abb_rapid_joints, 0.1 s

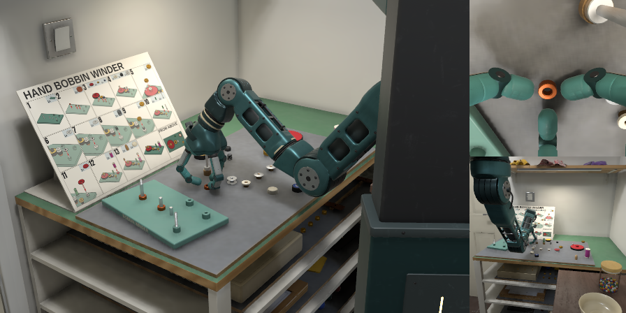R joints -54 30 97 23 -93 152, 332 418 19, -1 -1 -100, 1 -100 1, 28, tips 0 -23 136, 19 11 136, -19 11 137. Torso joints 613. Base. Camera -954 266 664, 91 6 -40, 6 -100 -2
MoveAbsJ [-53.8,30.1,97.1,22.8,-93.5,151.6], vmax, fine, tool0;
g_MoveTo 27.8;
Set_thumb [0.0,-22.5,136.4];
Set_index [19.0,11.0,136.5];
Set_middle [-19.1,11.0,136.5];
Set_torso [612.9];
Set_base [0.0,0.0,0.0];

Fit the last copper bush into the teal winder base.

MoveAbsJ [-53.9,29.1,96.3,22.7,-91.6,150.9], vmax, fine, tool0;
g_MoveTo 27.3;
Set_thumb [0.0,-22.4,136.4];
Set_index [18.9,10.7,136.8];
Set_middle [-19.0,10.8,136.9];
